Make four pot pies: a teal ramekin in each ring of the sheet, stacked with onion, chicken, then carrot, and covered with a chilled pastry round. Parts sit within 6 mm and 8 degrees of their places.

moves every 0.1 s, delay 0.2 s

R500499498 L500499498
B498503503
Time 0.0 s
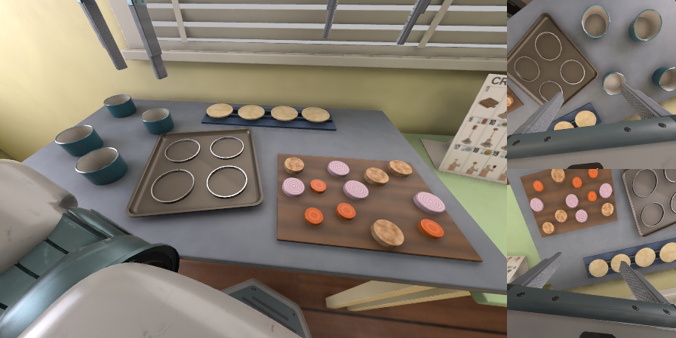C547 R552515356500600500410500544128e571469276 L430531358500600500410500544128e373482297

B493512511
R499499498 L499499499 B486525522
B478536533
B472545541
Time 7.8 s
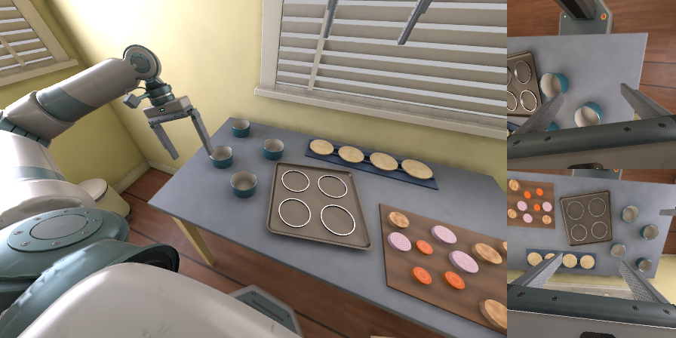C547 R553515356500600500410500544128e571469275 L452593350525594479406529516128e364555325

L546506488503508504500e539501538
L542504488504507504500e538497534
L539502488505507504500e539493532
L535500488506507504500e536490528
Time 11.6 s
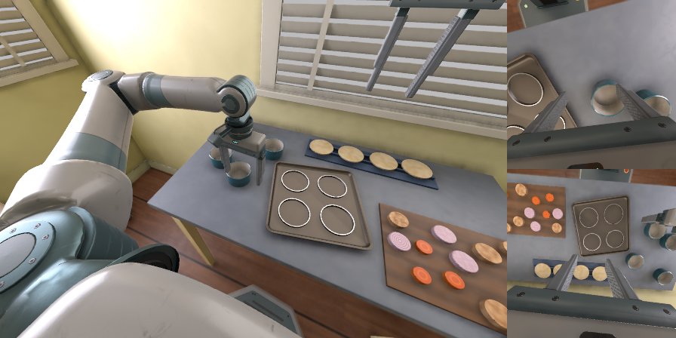C547 R571537335500600500410500544062e605467255 L489604339500600500410500544108e406544357

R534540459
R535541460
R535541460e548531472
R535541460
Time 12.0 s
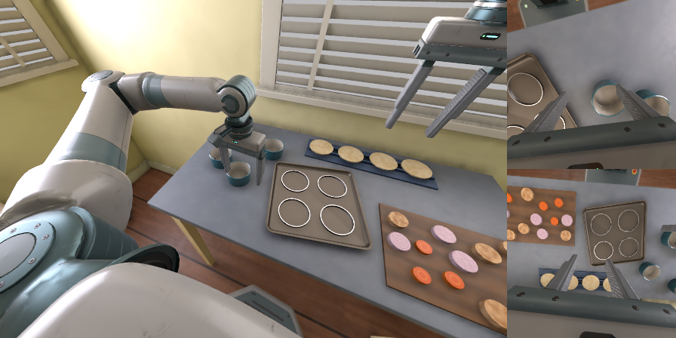C547 R583552322500600500410500544062e621473244 L489604339500600500410500544108e406544357

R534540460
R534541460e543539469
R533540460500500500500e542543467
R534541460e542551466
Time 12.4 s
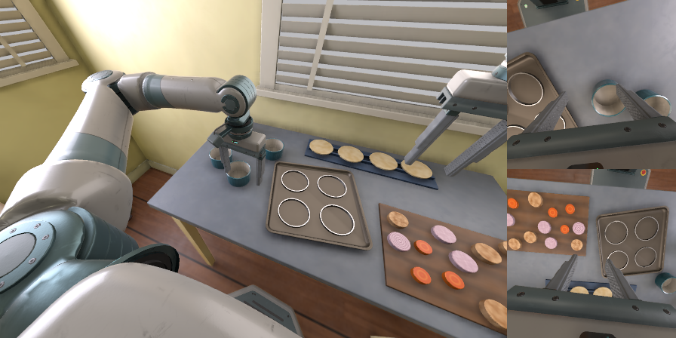C547 R595566309500600500410500544062e636484233 L489604339500600500410500544108e406544357

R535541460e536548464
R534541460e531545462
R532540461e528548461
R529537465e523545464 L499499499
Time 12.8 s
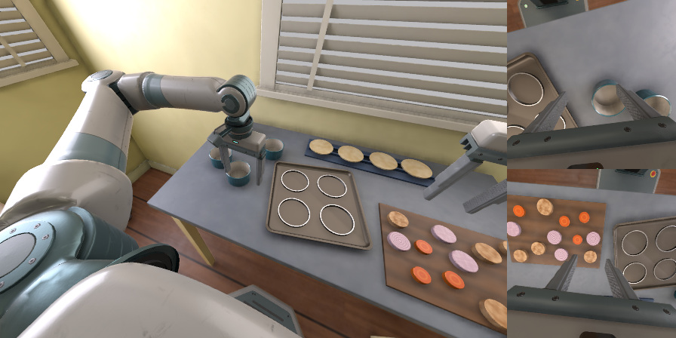C547 R607580296500600500410500544062e650501221 L489604339500600500410500544108e406544357

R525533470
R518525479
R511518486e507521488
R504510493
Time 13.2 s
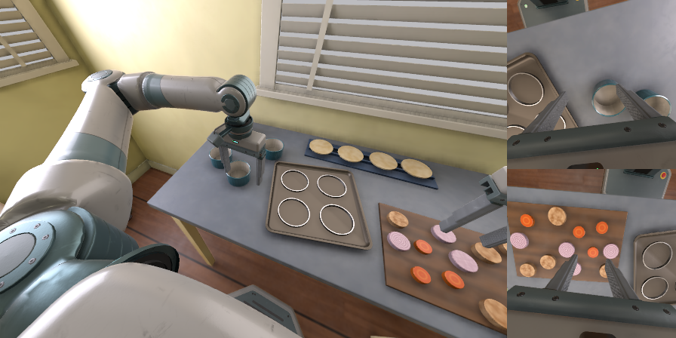C547 R617593285500600500410500544062e656515209 L489604339500600500410500544108e406544357

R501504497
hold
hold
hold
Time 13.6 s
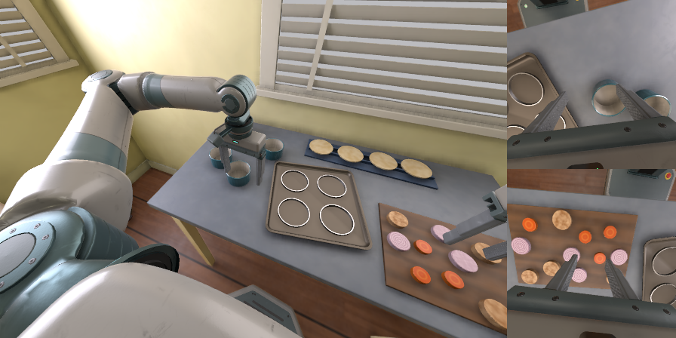C547 R619597282500600500410500544062e658518207 L489604339500600500410500544108e406544357

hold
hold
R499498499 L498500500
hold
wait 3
